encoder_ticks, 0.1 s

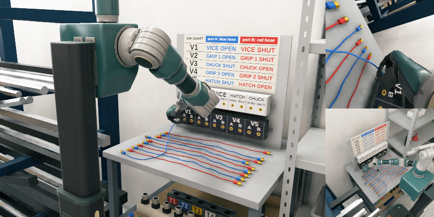R joints 51 9 -67 61 60 -38 -60, 645 122 69, 50 0 -86, 0 100 0, 0, tips 18 38 107, 19 51 109, 6 45 62, -10 43 55, -22 42 50. Torso joints 865. Base. Camera -651 -737 562, 78 57 -26, 59 -81 0
2626,2148,1288,2739,2736,1614,1360,0,18,38,107,19,51,109,6,45,62,-10,43,55,-22,42,50,865,0,0,2048

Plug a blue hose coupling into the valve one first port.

2648,2119,1300,2662,2823,1605,1252,0,19,51,100,22,39,100,6,45,62,-10,43,56,-21,41,51,865,0,0,2048
